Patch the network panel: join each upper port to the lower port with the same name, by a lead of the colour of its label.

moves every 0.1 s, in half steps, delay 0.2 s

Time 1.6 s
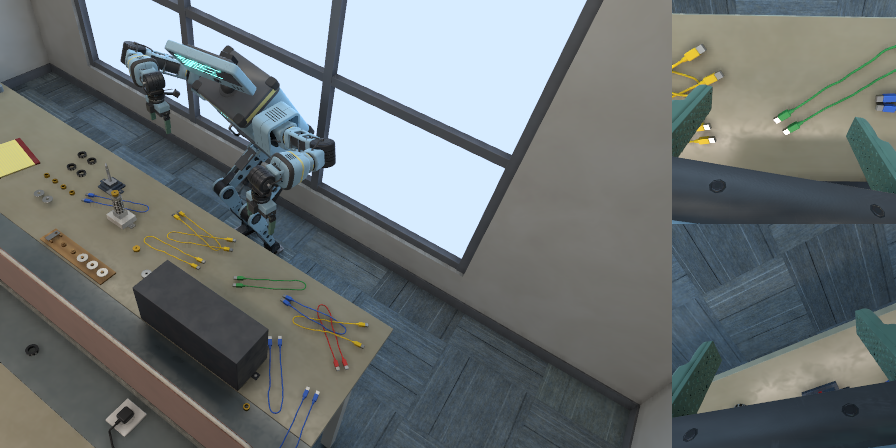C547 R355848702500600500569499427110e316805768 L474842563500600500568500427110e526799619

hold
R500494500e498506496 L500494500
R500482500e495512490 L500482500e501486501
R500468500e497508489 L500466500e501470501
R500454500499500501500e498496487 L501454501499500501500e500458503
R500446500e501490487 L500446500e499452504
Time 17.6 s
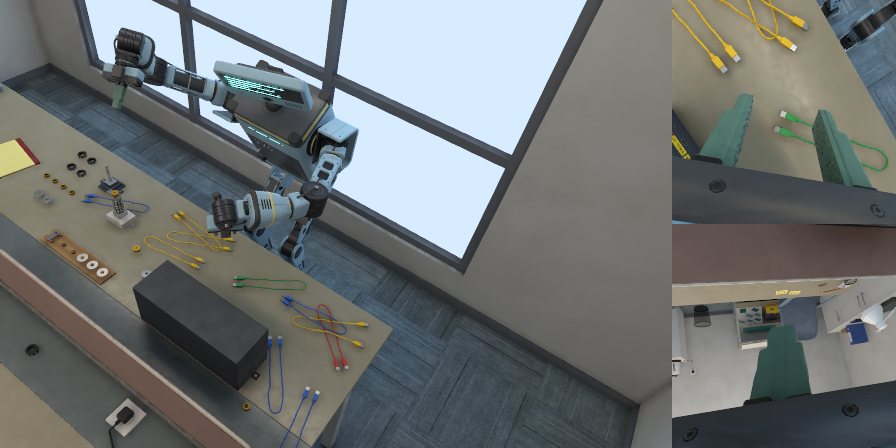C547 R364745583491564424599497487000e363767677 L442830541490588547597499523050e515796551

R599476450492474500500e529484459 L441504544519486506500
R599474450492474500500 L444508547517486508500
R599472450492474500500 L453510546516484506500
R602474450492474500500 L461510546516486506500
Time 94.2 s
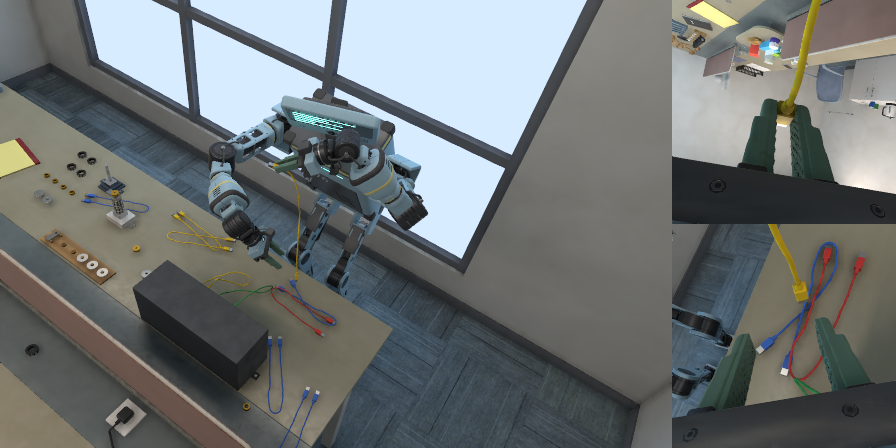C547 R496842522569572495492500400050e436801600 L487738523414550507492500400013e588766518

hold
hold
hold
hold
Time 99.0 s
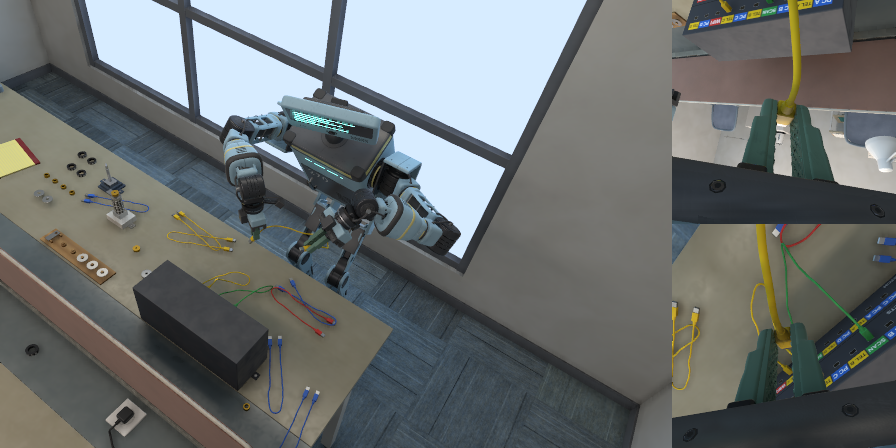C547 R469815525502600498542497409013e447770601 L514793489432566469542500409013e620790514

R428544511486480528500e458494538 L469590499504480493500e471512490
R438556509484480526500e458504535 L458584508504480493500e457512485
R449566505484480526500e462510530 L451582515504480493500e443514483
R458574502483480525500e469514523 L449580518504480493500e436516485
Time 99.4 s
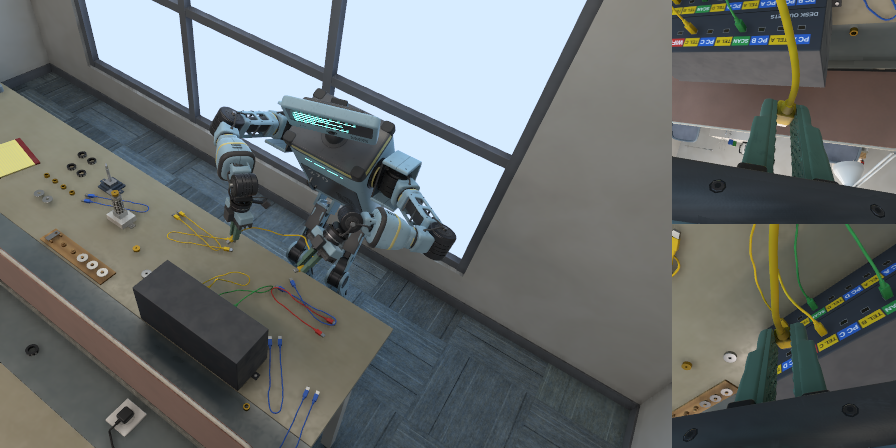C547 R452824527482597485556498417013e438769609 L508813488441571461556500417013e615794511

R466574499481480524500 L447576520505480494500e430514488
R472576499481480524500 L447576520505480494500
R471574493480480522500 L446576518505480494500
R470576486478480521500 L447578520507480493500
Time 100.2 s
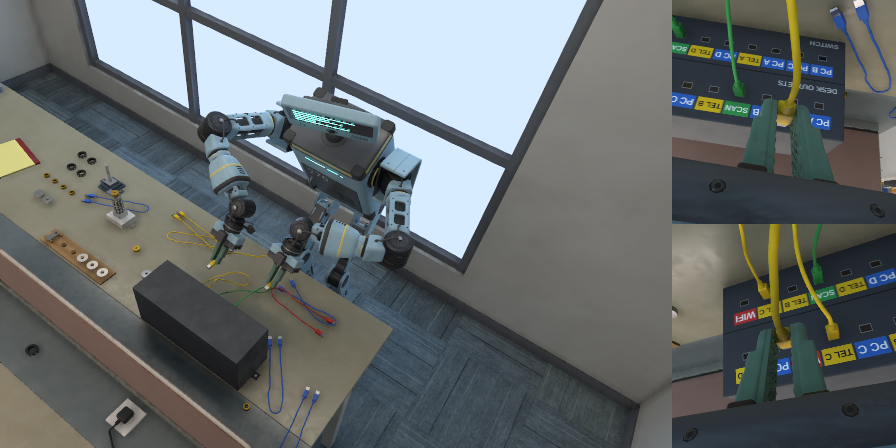C547 R436855521460577450578500438013e428781612 L485846496462579452578500438013e582803509

R480560468489492509500e492566488 L485518505e476508505
R491578489e501560484
R498574496e505548486
R500570500e505546488 L501500501
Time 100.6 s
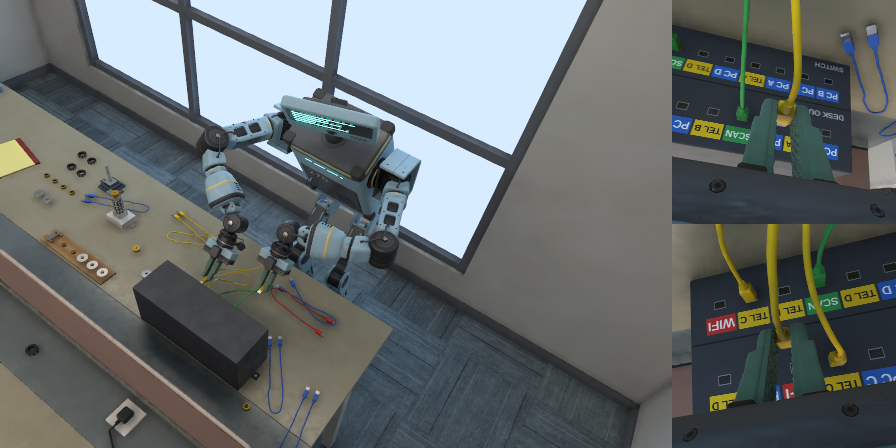C547 R431869514459569441582500443013e427795609 L481852497467581451582500443013e575806510

R500554500e504538493
R500542500e503528497
R500522500e503514497
hold
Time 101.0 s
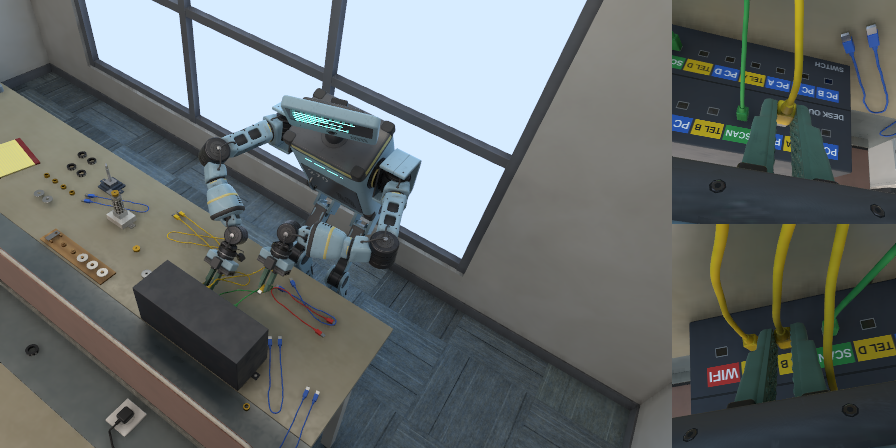C547 R431882514459570441582500443013e428803607 L481852498467581451582500443013e575806510

hold
hold
R491500486501500499500
R483500471
R484500472501500499500e505520494
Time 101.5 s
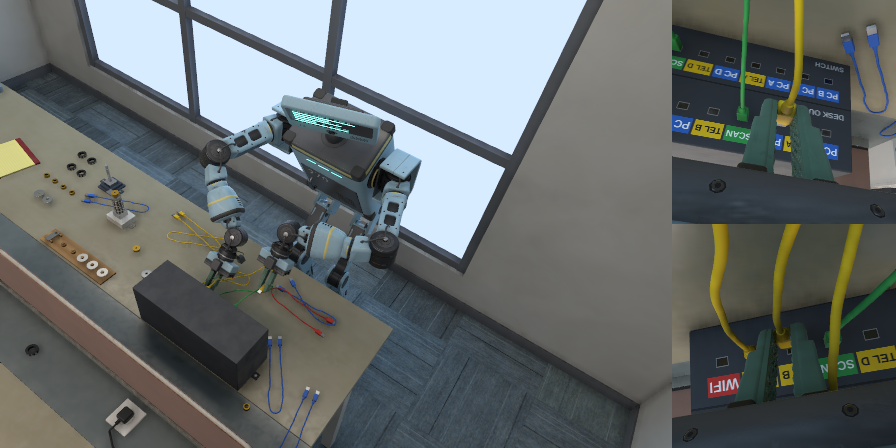C547 R431882514459570441582500443013e429804607 L481852498467581451582500443013e575806510

R486500482e500522500
R488500486
R488500484
R483502480496500502500
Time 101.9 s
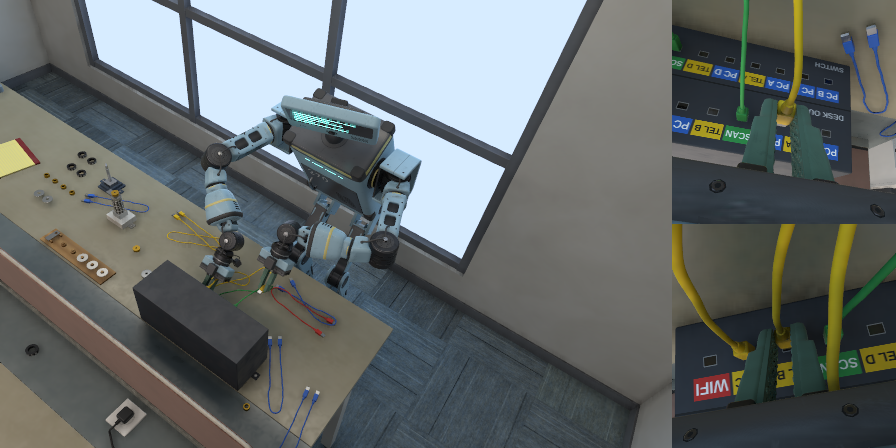C547 R428883509460571442582500443013e430807605 L481852498467581451582500443013e576806510

R480502477
R477506471493500505500
R477508471492500506500
R477508474497500503500
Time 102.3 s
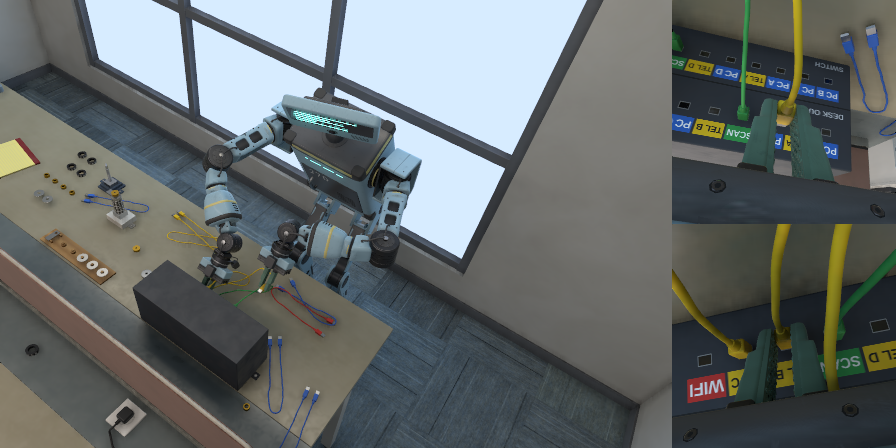C547 R426883507460570441582499443013e431809605 L482851498466581451582500443013e576806510

R477508474504500498500
R477508474504500498500
hold
hold
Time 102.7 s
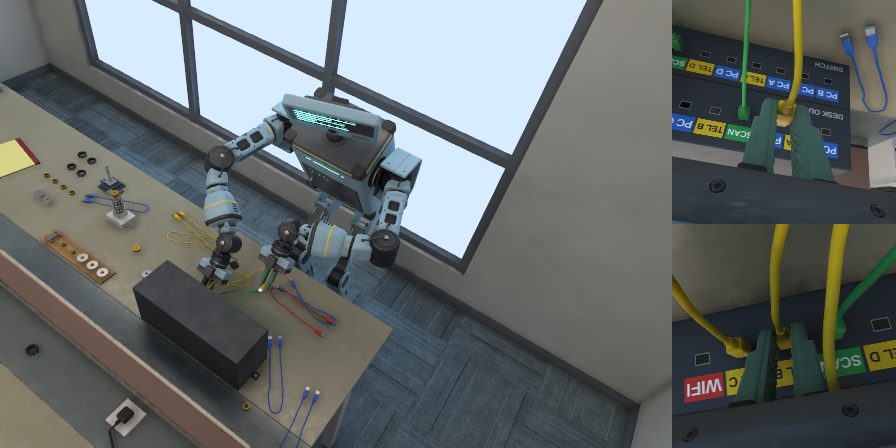C547 R426883506461572443582500443013e431809604 L482851499466580451582500443013e576806510

R489504488497500500500
R497500500499500501500e497490500
R500500500
R499500499500500500515
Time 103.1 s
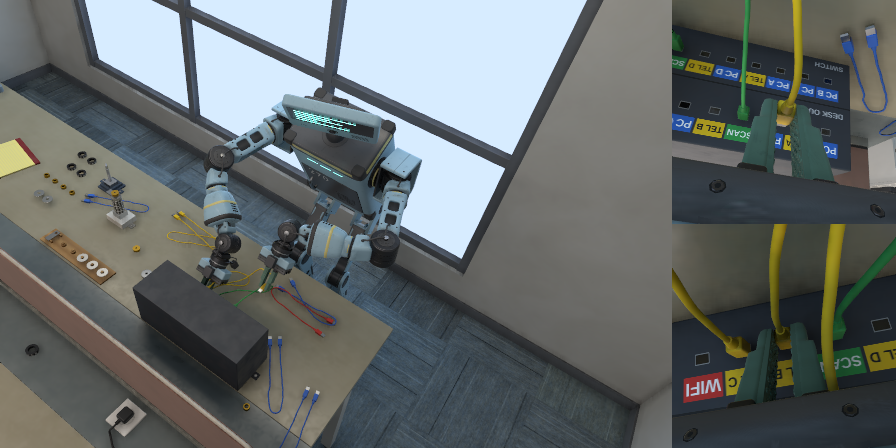C547 R426883506461573444582500443013e431807604 L482852498466581451582500443013e576806510

hold
hold
hold
R501498501
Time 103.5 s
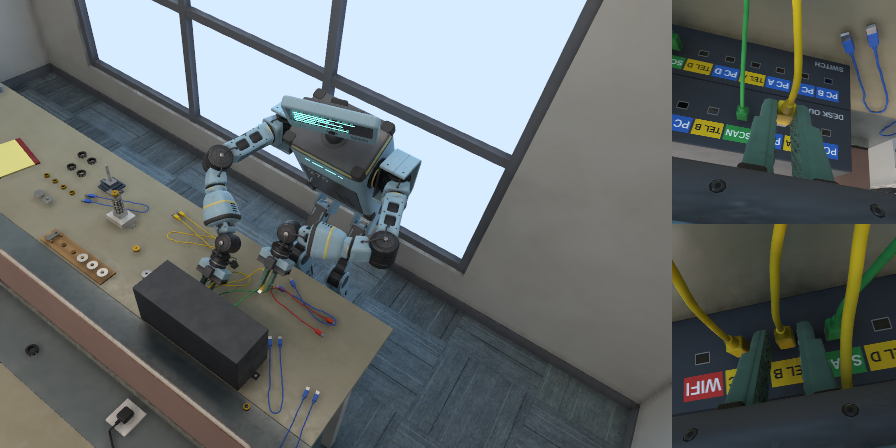C547 R426883506461573443582500443028e431807604 L481852498467581451582500443013e576806510

R509482511
R517464523
R524450536
R529440542e479452527 L500496500
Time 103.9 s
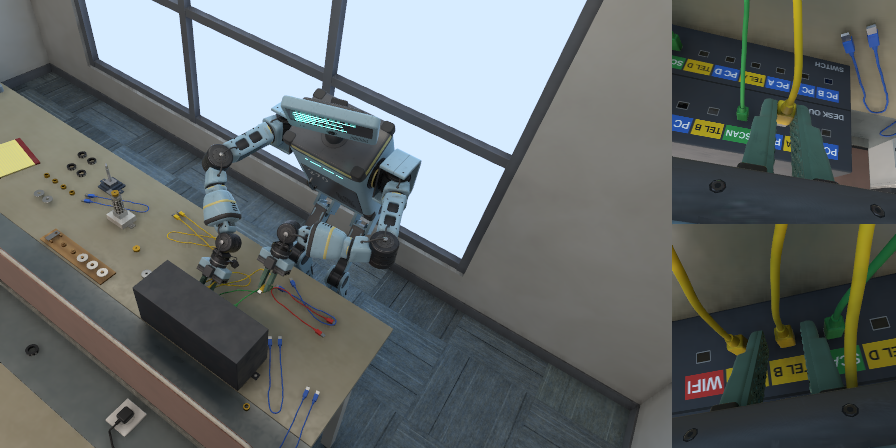C547 R427880508461572443582500443028e429804606 L481852498467581451582500443013e576806510

R532432548e479444532 L496478502
R534428549e483444531 L490456505
R532424551e485444535 L483436509e492486503
R528428555e484448539 L477430514e474460508
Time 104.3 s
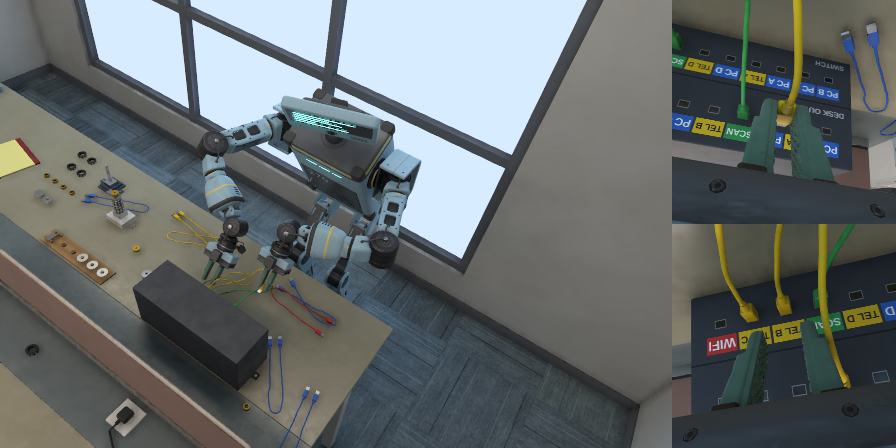C547 R434866518461572443582500443028e424793613 L481848498466581451582500443013e575803510

R512444567501498499500e476456556 L457444526e451452518
R494464584503494497500e464472575 L441470536
R480476590503490497500e459478593 L444518533
R475486593504488498500 L457566523
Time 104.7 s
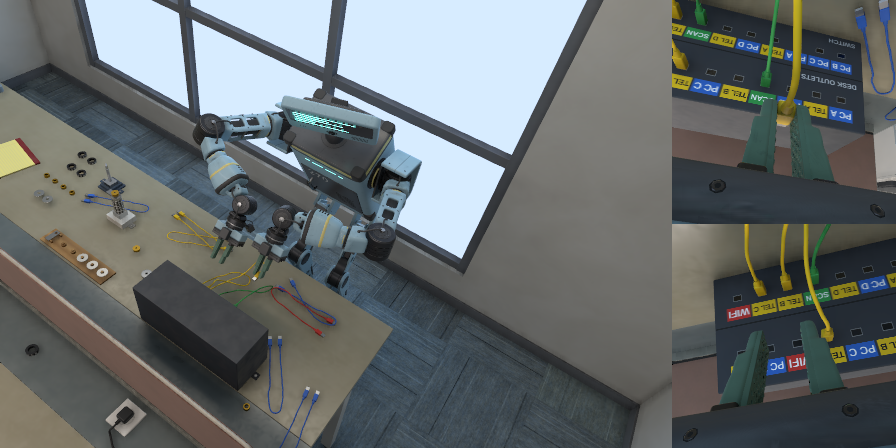C547 R438852532462573443583500444028e419783626 L474835502467581452582500443013e565796514

R475490590504486498500 L469588507
R473494589504486498500 L473586491
R473496583503488497500e476524610 L467572473
R474496576503488497500e484534604 L462552458
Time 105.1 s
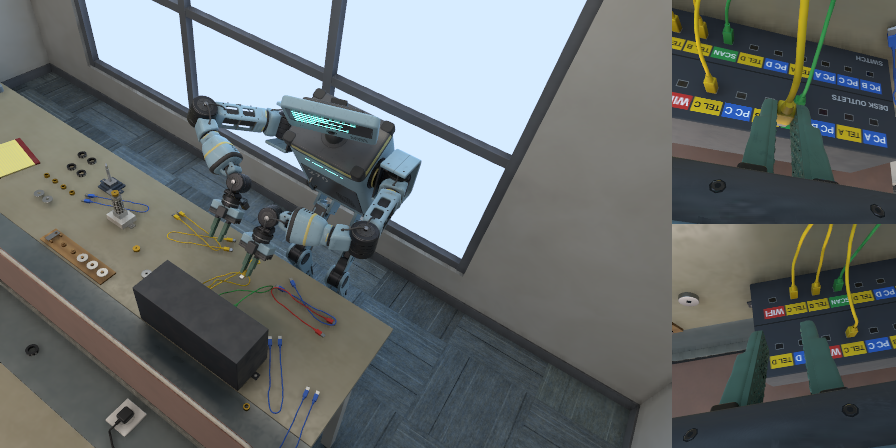C547 R433849552468574441588500453028e411783649 L464849506467581451582500443013e557806516

R481498563504490498500 L465534455
R487498547504492498500 L474518460
R493498526 L486508477
R496500507500498500500
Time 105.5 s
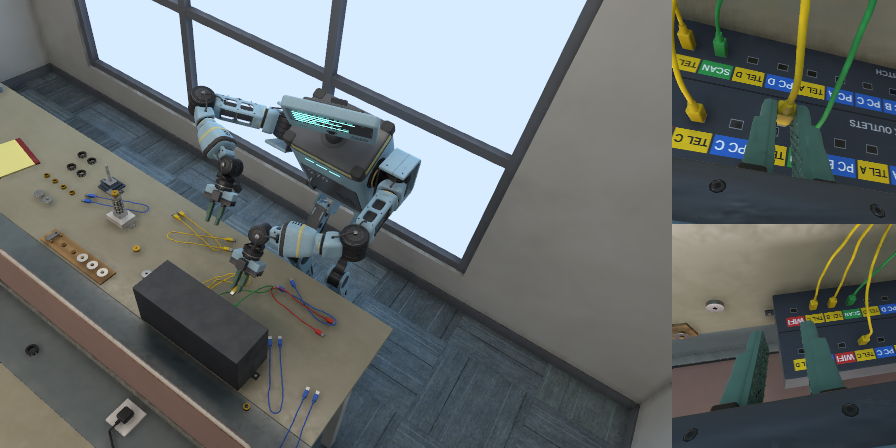C547 R428848568474576441592500460028e408788669 L457860497467581452582500443013e551811520

hold
hold
hold
hold
